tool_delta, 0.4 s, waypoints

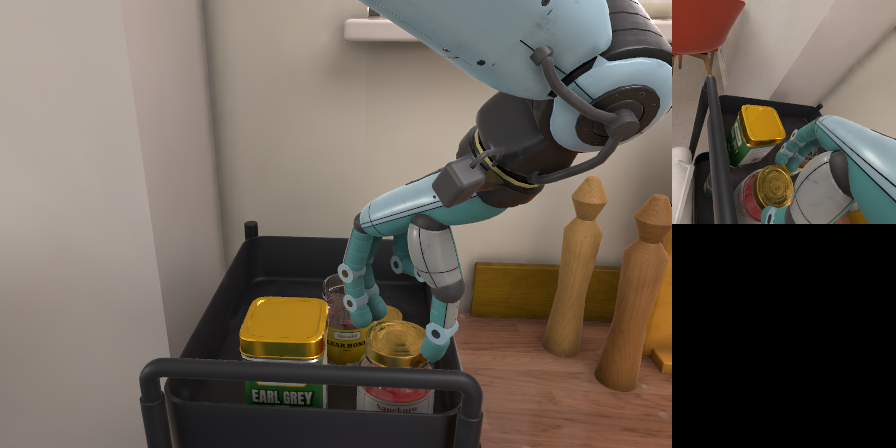R 57 265 409, 0 100 0, -67 0 75, 55, tips 18 19 148, 28 92 149, 7 92 149, -12 48 78, -25 47 71. Camera 1069, 0 38 92, 100 0 0

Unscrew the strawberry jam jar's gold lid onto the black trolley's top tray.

R500500500500500500490t501505500i500494500m500495500r500500500l500500499
